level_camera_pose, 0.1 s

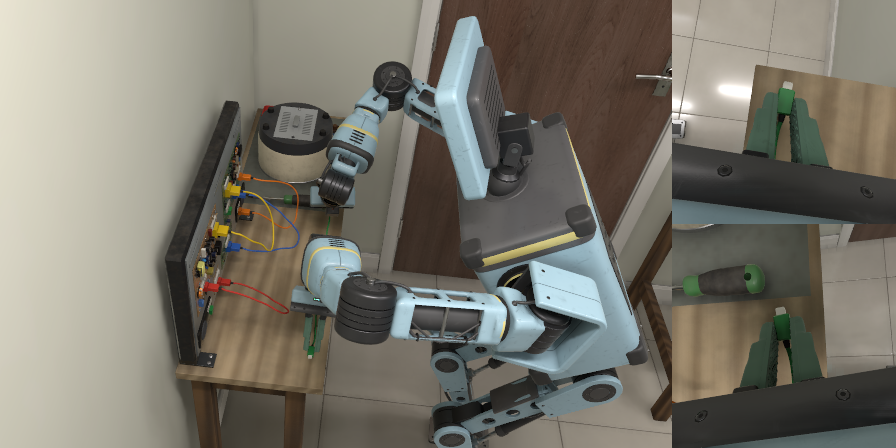R 63 1175 1328, -4 81 59, 100 0 6, 13. L 29 1177 872, -8 80 -59, -99 1 14, 13. Base. Camera 1248, 5 68 73, 100 -7 0
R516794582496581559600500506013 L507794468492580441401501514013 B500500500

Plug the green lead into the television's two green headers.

R515788581487580558598501521000 L507790469482580442405500530000
